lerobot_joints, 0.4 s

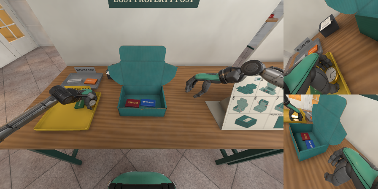R joints 59 77 -55 107 102 -51 -10, 492 -253 918, -9 24 -97, 82 58 6, 30, tips 15 24 124, 21 69 125, 4 69 125, -13 69 121, -28 72 110. L joints 24 61 -29 111 37 -58 38, 520 303 799, 3 0 -100, -100 1 -3, 57, tips 15 -9 124, 21 -82 126, 4 -80 126, -13 -80 121, -27 -80 109. Torso joints 229. Base. Head 0 39. Camera 146 0 1279, 68 0 -73, 0 -100 0
{"right_j1.pos": 59.4, "right_j2.pos": 76.9, "right_j3.pos": -55.1, "right_j4.pos": 107.5, "right_j5.pos": 102.4, "right_j6.pos": -51.3, "right_j7.pos": -10.3, "right_grip.pos": 31, "right_thumb_x.pos": 14.8, "right_thumb_y.pos": 24.4, "right_thumb_z.pos": 124.2, "right_index_x.pos": 21.4, "right_index_y.pos": 69.1, "right_index_z.pos": 125.0, "right_middle_x.pos": 4.0, "right_middle_y.pos": 69.2, "right_middle_z.pos": 124.8, "right_ring_x.pos": -12.6, "right_ring_y.pos": 69.4, "right_ring_z.pos": 121.2, "right_little_x.pos": -28.0, "right_little_y.pos": 72.1, "right_little_z.pos": 109.5, "left_j1.pos": 23.9, "left_j2.pos": 60.9, "left_j3.pos": -28.9, "left_j4.pos": 110.6, "left_j5.pos": 37.4, "left_j6.pos": -58.2, "left_j7.pos": 38.0, "left_grip.pos": 60, "left_thumb_x.pos": 15.0, "left_thumb_y.pos": -9.0, "left_thumb_z.pos": 124.4, "left_index_x.pos": 20.7, "left_index_y.pos": -81.8, "left_index_z.pos": 125.7, "left_middle_x.pos": 4.0, "left_middle_y.pos": -80.4, "left_middle_z.pos": 125.6, "left_ring_x.pos": -12.5, "left_ring_y.pos": -80.4, "left_ring_z.pos": 121.5, "left_little_x.pos": -27.4, "left_little_y.pos": -79.7, "left_little_z.pos": 109.5, "t1.pos": 228.8, "forward.pos": 0.0, "left.pos": 0.0, "turn_left.pos": 0.0, "pan.pos": 0.1, "tilt.pos": 39.1}

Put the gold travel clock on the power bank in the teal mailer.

{"right_j1.pos": 59.5, "right_j2.pos": 76.8, "right_j3.pos": -55.1, "right_j4.pos": 107.4, "right_j5.pos": 102.3, "right_j6.pos": -51.4, "right_j7.pos": -10.2, "right_grip.pos": 31, "right_thumb_x.pos": 14.7, "right_thumb_y.pos": 24.5, "right_thumb_z.pos": 124.2, "right_index_x.pos": 21.4, "right_index_y.pos": 69.0, "right_index_z.pos": 125.0, "right_middle_x.pos": 4.0, "right_middle_y.pos": 69.3, "right_middle_z.pos": 124.8, "right_ring_x.pos": -12.6, "right_ring_y.pos": 70.2, "right_ring_z.pos": 121.0, "right_little_x.pos": -28.0, "right_little_y.pos": 71.7, "right_little_z.pos": 109.5, "left_j1.pos": 23.7, "left_j2.pos": 60.9, "left_j3.pos": -29.0, "left_j4.pos": 110.5, "left_j5.pos": 37.1, "left_j6.pos": -57.9, "left_j7.pos": 38.1, "left_grip.pos": 36, "left_thumb_x.pos": 15.0, "left_thumb_y.pos": -12.4, "left_thumb_z.pos": 124.6, "left_index_x.pos": 20.7, "left_index_y.pos": -72.0, "left_index_z.pos": 125.8, "left_middle_x.pos": 4.0, "left_middle_y.pos": -75.0, "left_middle_z.pos": 125.7, "left_ring_x.pos": -12.5, "left_ring_y.pos": -69.7, "left_ring_z.pos": 121.5, "left_little_x.pos": -27.4, "left_little_y.pos": -71.8, "left_little_z.pos": 109.4, "t1.pos": 228.7, "forward.pos": -0.1, "left.pos": 0.0, "turn_left.pos": 0.0, "pan.pos": 0.1, "tilt.pos": 39.1}
